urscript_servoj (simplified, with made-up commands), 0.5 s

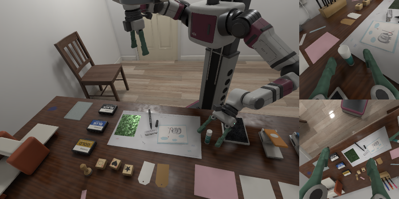R joints 109 3 13 -156 115 -155, 526 35 1095, 0 0 -100, 0 100 0, 100. L joints -13 59 104 -144 33 26, 441 414 789, 82 8 -57, 10 -100 0, 75. Torso joints 675. Camera 778 627 1347, -30 -69 -66, -86 50 -13
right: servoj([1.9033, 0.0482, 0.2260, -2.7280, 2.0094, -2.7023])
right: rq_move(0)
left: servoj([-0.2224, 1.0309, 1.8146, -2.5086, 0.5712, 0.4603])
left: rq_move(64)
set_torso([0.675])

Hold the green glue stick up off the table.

left: servoj([-0.2208, 1.0283, 1.8113, -2.5057, 0.5710, 0.4562])
left: rq_move(223)
